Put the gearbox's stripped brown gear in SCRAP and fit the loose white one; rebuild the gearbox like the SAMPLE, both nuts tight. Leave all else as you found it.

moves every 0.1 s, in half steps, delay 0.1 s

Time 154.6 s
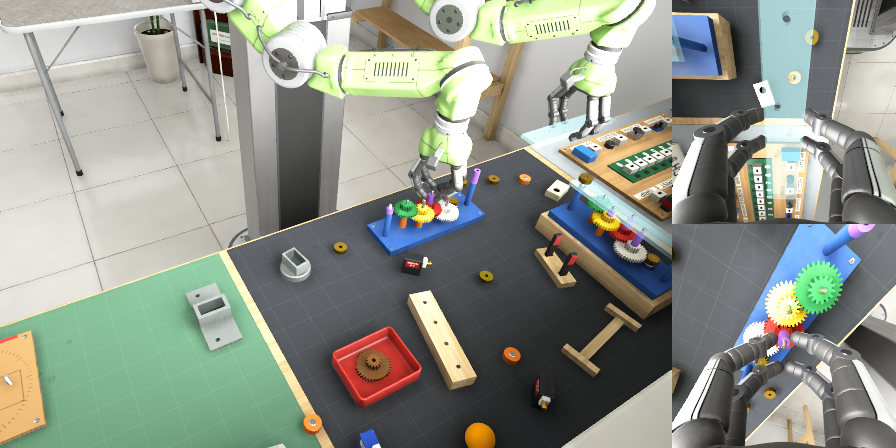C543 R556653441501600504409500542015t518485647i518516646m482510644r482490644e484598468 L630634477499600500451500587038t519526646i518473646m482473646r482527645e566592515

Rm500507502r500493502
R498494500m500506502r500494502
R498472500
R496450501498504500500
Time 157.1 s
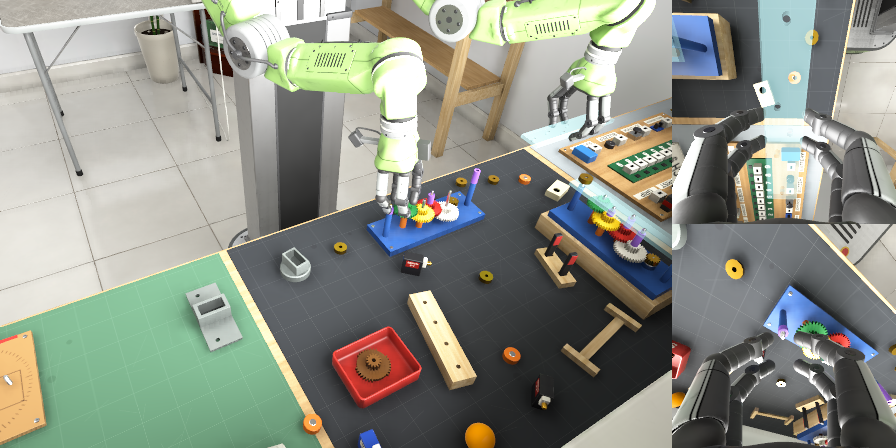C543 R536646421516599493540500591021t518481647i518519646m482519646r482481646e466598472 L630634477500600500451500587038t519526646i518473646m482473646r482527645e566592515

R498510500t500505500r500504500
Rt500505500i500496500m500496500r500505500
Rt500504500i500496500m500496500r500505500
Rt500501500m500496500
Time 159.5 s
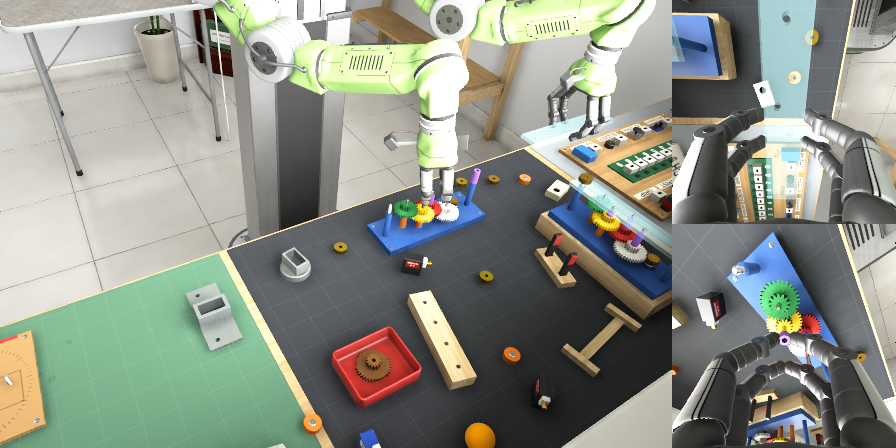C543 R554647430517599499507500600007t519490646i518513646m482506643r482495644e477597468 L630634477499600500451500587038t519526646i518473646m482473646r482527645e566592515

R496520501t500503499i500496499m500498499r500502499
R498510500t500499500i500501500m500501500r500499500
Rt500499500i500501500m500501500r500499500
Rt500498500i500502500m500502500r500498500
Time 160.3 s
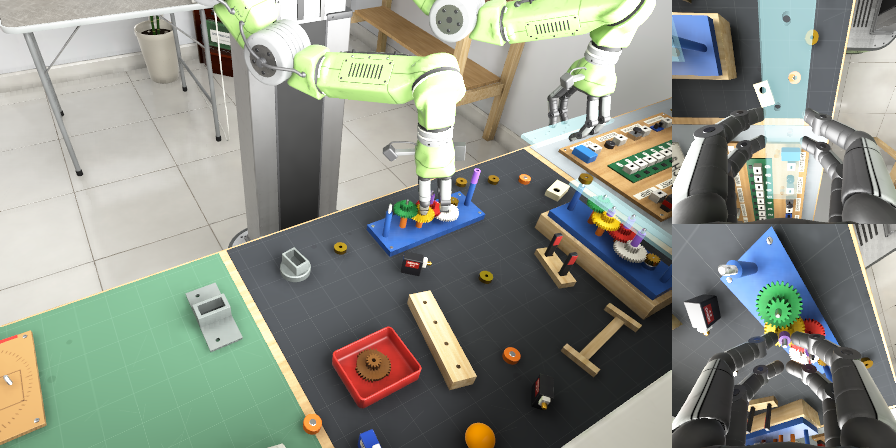C543 R554652430517599499507500600015t519485646i518516646m482510644r482491644e476598468 L630634477499600500451500587038t519526646i518473646m482473646r482527645e566592515

R496494503t500499500i500501500m500506501r500494501
R496472503i500499500m500504501r500496501
R500448502500498498500
R516444511500492500500
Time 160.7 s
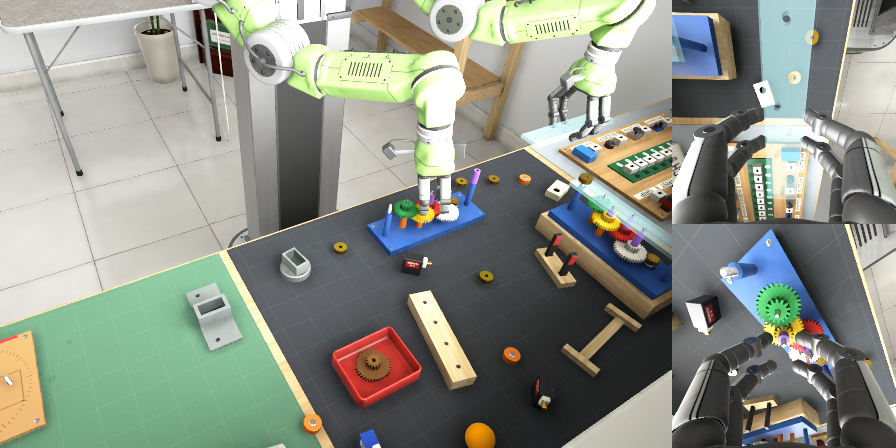C543 R554650430517599499507500600023t519481646i518520647m482517646r482483646e476597469 L630634477499600500451500587038t519526646i518473646m482473646r482527645e566592515

R535456526500488500500r500499500
R560470544500480500500
R579482559500472500500
R586486564500470500500
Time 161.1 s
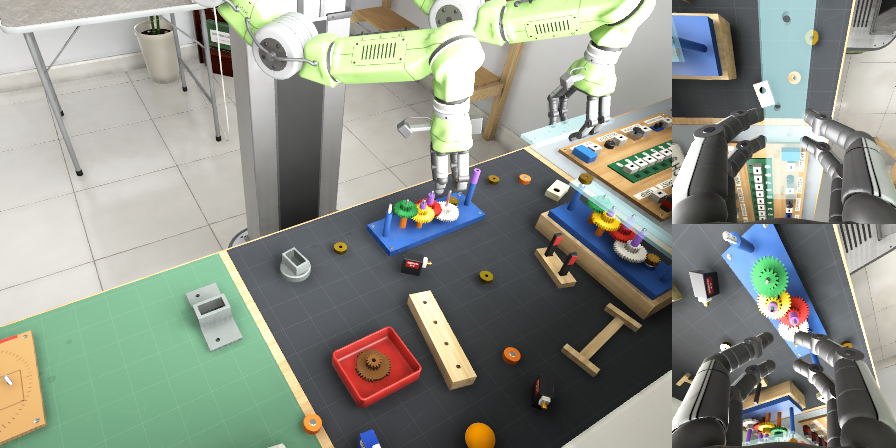C543 R562640435518598500497500600022t519481646i518519647m482518646r482481646e482594468 L630634477500600500451500587038t519526646i518473646m482473646r482527645e566592515

R582486561502470500500e567486499 Le502498500
R563488548502476500500
R540490534500484498500
R517494517
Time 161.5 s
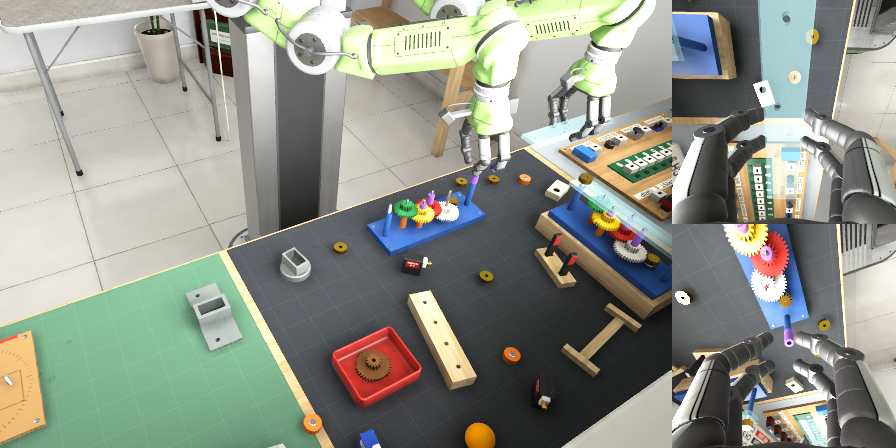C543 R579638448516599504477500597022t519481646i518519647m482518646r482481646e496590467 L630634478499600500451500587038t519526646i518473646m482473646r482527645e566592515

hold
hold
R498498500
hold
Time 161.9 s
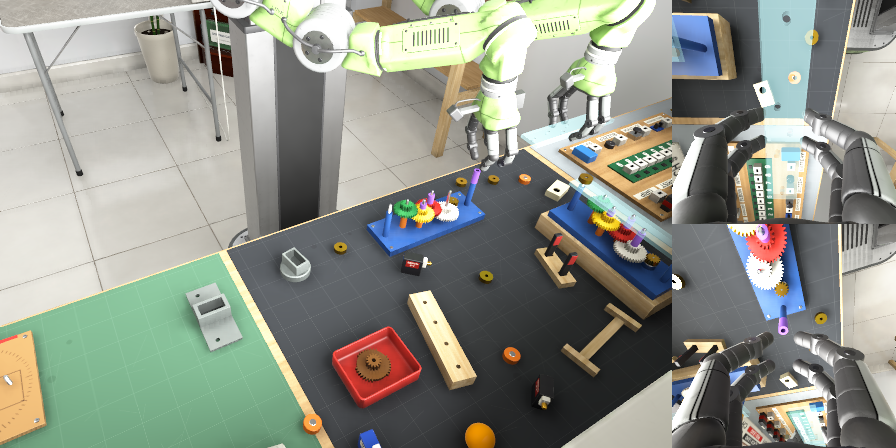C543 R581637450517599504474500597022t519481646i518519647m482518646r482481646e498590468 L630634477500600500451500587038t519526646i518473646m482473646r482527645e566592515

hold
hold
hold
R498512500
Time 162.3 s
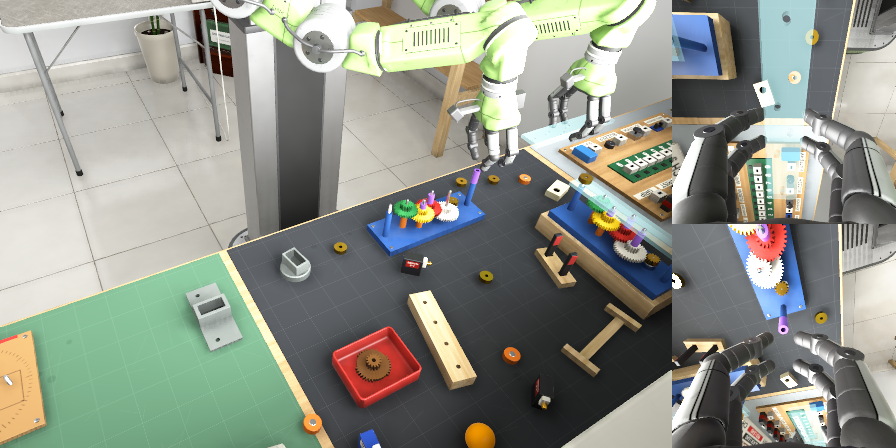C543 R582637450517598504474500597022t519481646i518519647m482518646r482481646e498590468 L630634477499600500451500587038t519526646i518473646m482473646r482527645e566592515

R498526500
R498530500
R498528500t500502500i500497500m500498500r500502500
R498520500t500505500i500495500m500496500r500504500
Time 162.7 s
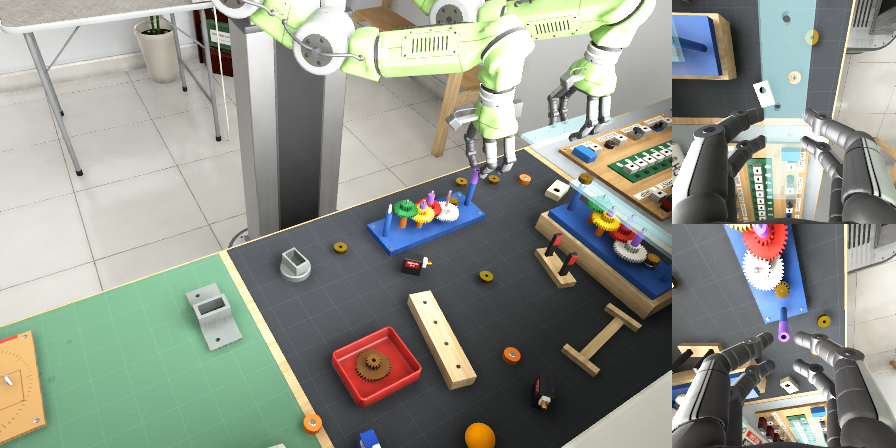C543 R582643450517599504474500597021t519482646i518519647m482518646r482481646e497591468 L630634477499600500451500587038t519526646i518473646m482473646r482527645e566592515

R496510501i500495500m500496500r500504500
Rt500505500i500495500m500496500r500505500
Rt500504500i500495500m500496500r500505500
Rt500501500i500499500m500499500r500501500
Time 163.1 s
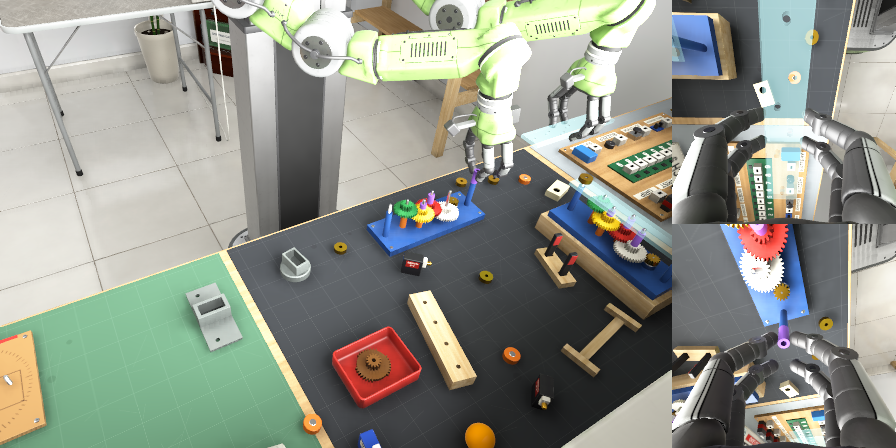C543 R582645450517598504474500597011t519487647i518514647m482514646r482486646e497592468 L630634477500600500451500587038t519526646i518473646m482473646r482527645e566592515

Rt500503498i500494497m500495498r500504498
R498496500t500507497i500489495m500491496r500509496
R498476500t500509496i500487494m500489495r500511495
R498456500
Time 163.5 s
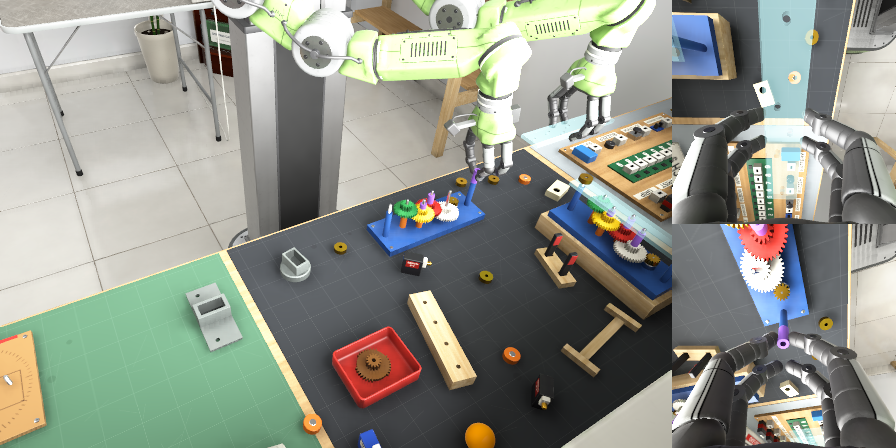C543 R582644450517598504474500597008t519488646i518512646m482507644r482493644e497592468 L630634477499600500451500587038t519526646i518473646m482473646r482527645e566592515

R494450499502498500500t500509497m500494498
R489456496
R478478488500494500500
R466504478500488500500
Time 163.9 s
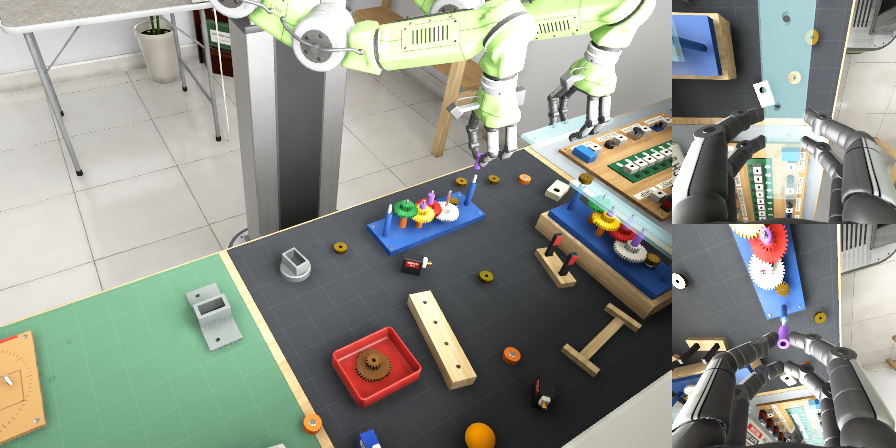C543 R580634449517598505473500596007t519489646i518512646m482506644r482494643e497589467 L630634477499600500451500587038t519526646i518473646m482473646r482527645e566592515

R452522468500484500500
R443528463500482500500
R450526470500484500500
R464518478500488502500
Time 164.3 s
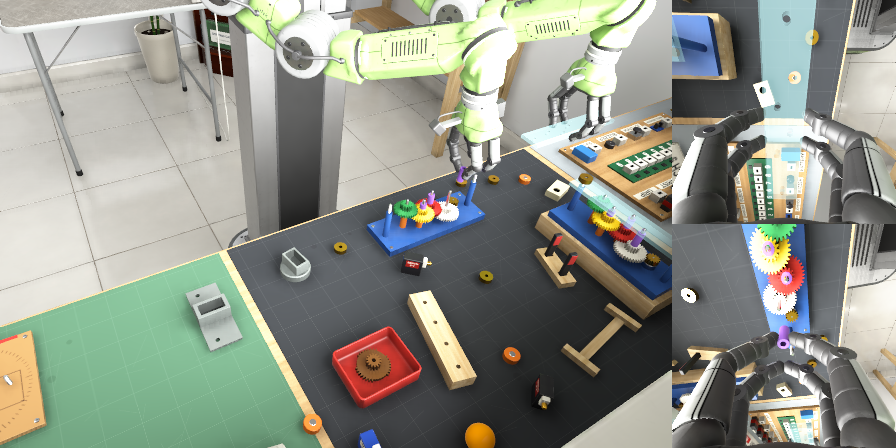C543 R570639442517598507461500592007t519489646i518512646m482506644r482494643e490592466 L630634477499600500451500587038t519526646i518473646m482473646r482527645e566592515

R482508489
R493502497498498500500
hold
hold
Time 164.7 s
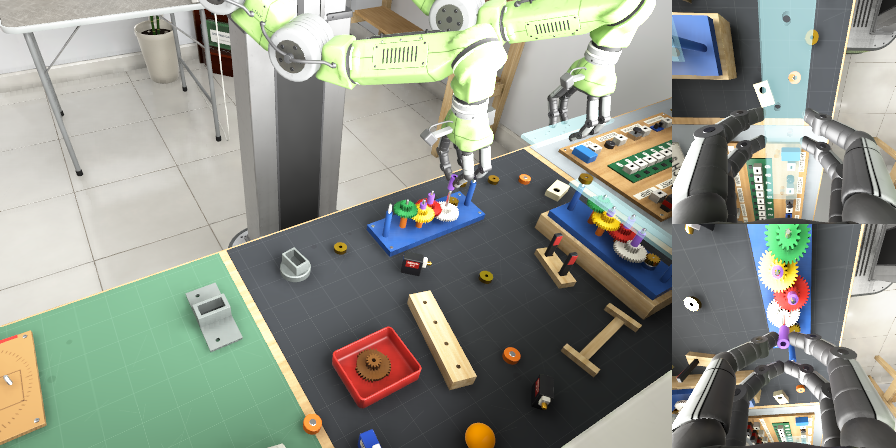C543 R567641440516598507457500590007t519489646i518512646m482506644r482494643e488594466 L630634477499600500451500587038t519526646i518473646m482473646r482527645e566592515

R498506500
R498516498
R498524500
R498528500
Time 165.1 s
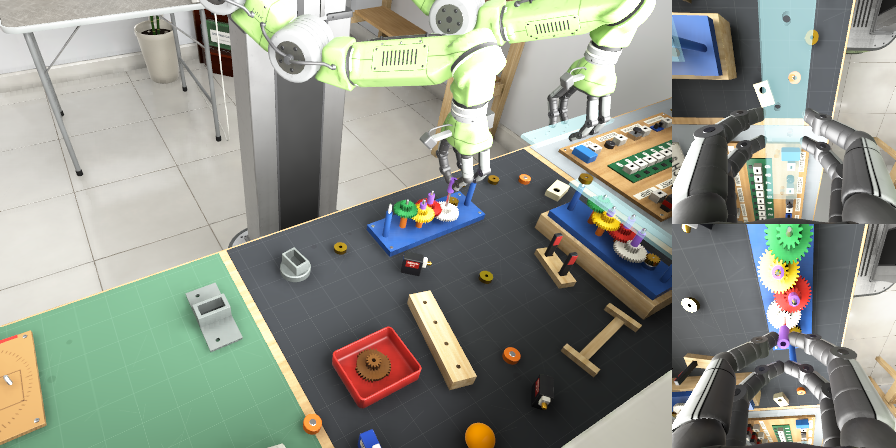C543 R567645440516599507457500590007t519489646i518512646m482506644r482494643e487595466 L630634477500600500451500587038t519526646i518473646m482473646r482527645e566592515

R498536500
R498542500t500507497i500491497m500496498r500504498
R498532500t500502499i500497499m500499499r500501499
R498514500t500499500i500500499m500501500r500499500
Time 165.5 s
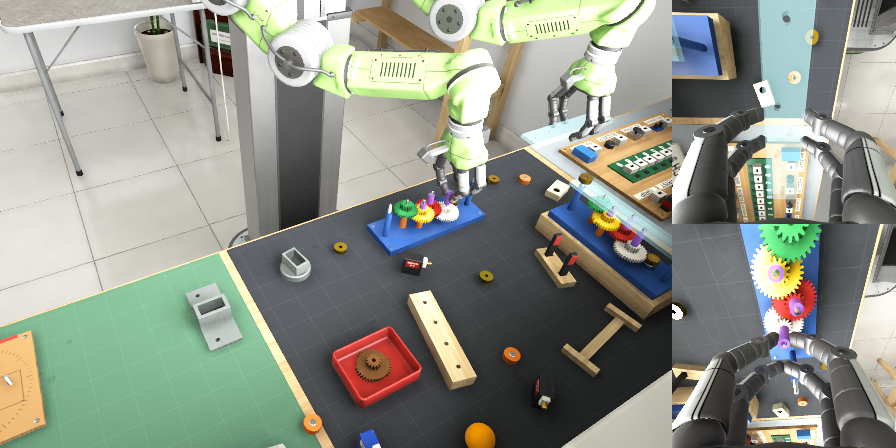C543 R567652440515599507457500590007t519489646i518512646m482506644r482493643e487596466 L630634478500600500451500587038t519526646i518473646m482473646r482527645e566592515

R496504501t500498500i500501499m500501500r500499500
Rt500497500i500501500m500502500r500498500
Rt500497500i500502500m500503500r500498500
Rt500495500i500505500m500506501r500495501
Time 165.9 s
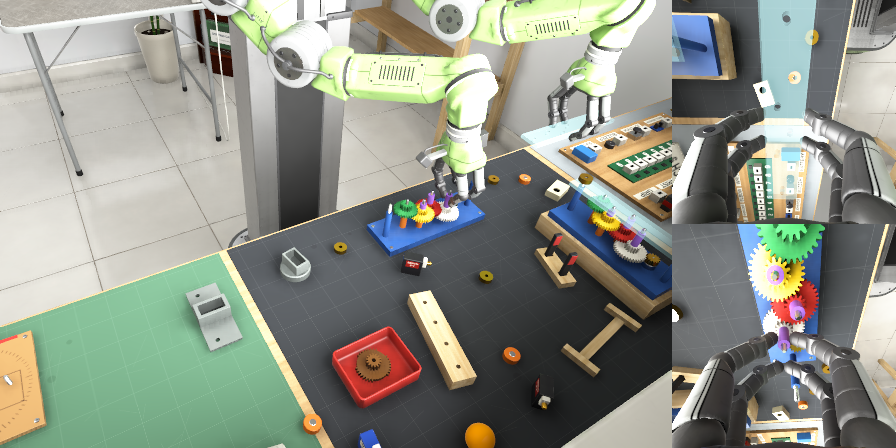C543 R567653440516598507457500591012t519486646i518514646m482508644r482491644e487597466 L630634477499600500451500587038t519526646i518473646m482473646r482527645e566592515

Ri500505500m500508502r500493502
Rt500497500i500503501m500508502r500493502
R498494500r500494502 L494498499
R498474500m500504501 L479500485
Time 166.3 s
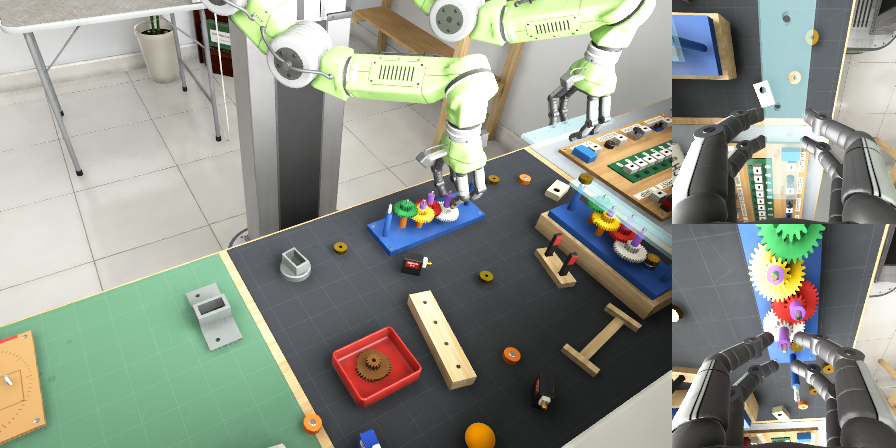C543 R567653440516598507457500591021t519481646i518519646m482516646r482485645e487597466 L630634477499600500451500587038t519526646i518473646m482473646r482527645e566592515

R496452501 L458502467
R489440496500498500500r500498500 L437504450
R480442487500496502500 L425504440e469506495
R458462471500490502500r500499500 L418504435e472506493
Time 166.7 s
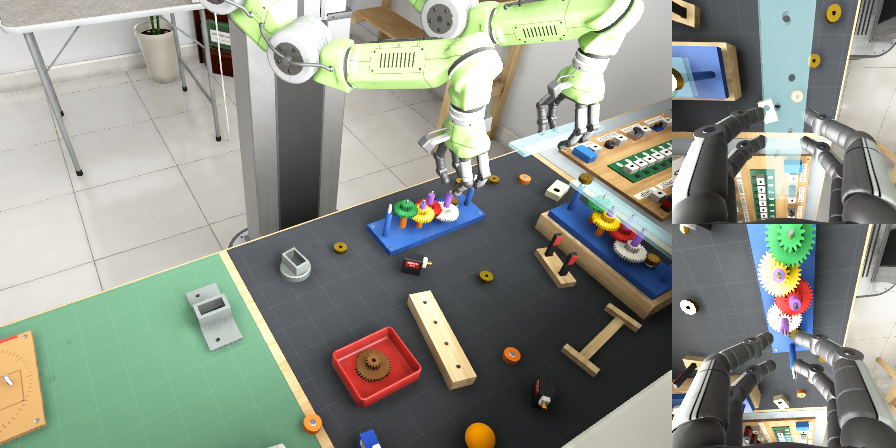C543 R566643439516598507457501590021t519481646i518519647m482519646r482482646e487595466 L620635469500600500451500587038t519526646i518473646m482473646r482527645e562592515

R438484456501484504500 L413506434e474504492
R424498448499482504500e470508491 L412508436
R417500443497482505500e468512493 L410508440
R415502442497480505500e470510493 L408506447
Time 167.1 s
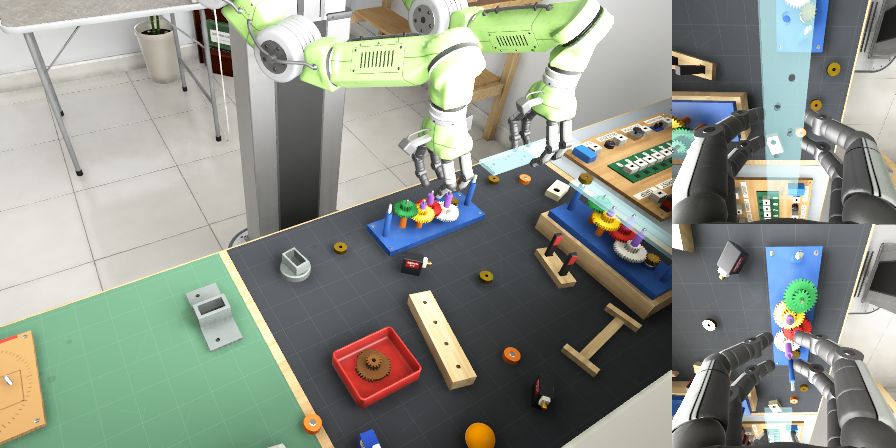C543 R550640428513599508445500584021t519481646i518519647m482519646r482481646e480595464 L600637453500600500451500587038t519526646i518473646m482473646r482527645e555593513

R415502442497480505500e472506493 L404506452
R415502442497480505500e476506492 L401506458500498500500
R415502442497480505500 L400506463
R417502443497480505500 L398506465
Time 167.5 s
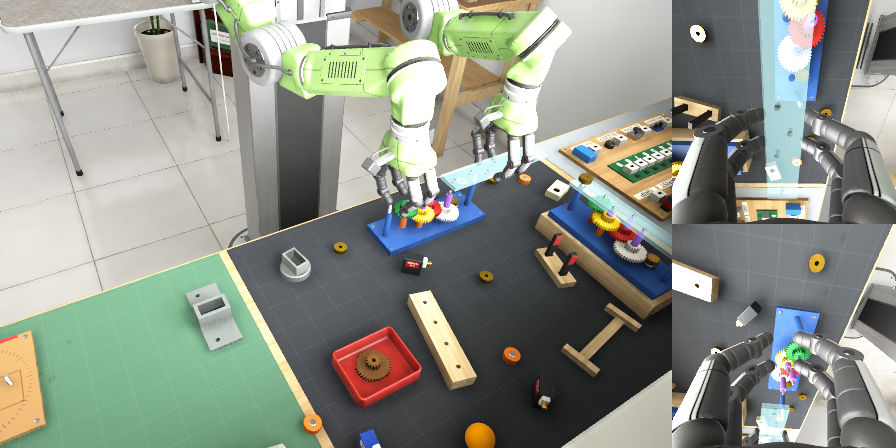C543 R532640415509599508433500575021t519481646i518519647m482519646r482481646e474596463 L579639444501600501450500587038t519526646i518473646m482473646r482527645e550593513

R422500447497482505500 L399508469498500502500
R435500454497484505500 L406508472
R452500468496488503500 L417506476
R475500484 L442512484
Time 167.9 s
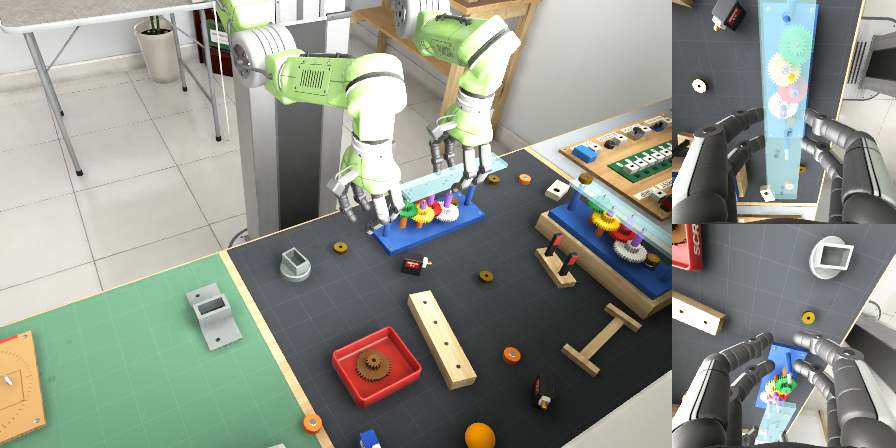C543 R519641405506600507426500567021t519481646i518519647m482519646r482481646e471597462 L561640438501600500450500587038t519526646i518473646m482473646r482527645e547592512

L470518491
R500498502 L487512498
hold
hold
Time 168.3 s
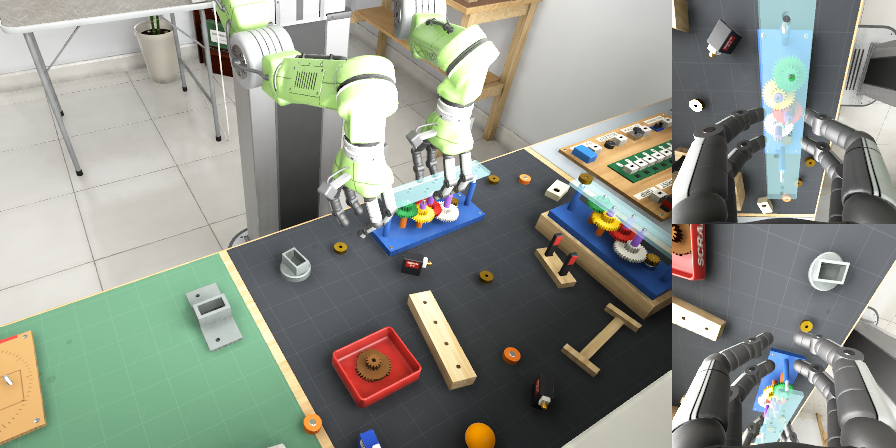C543 R517641404506600506425500566021t519481646i518519647m482519646r482481646e470597461 L554643436500600500450500587038t519526646i518473646m482473646r482527645e546593511

L500500502
hold
hold
hold
hold
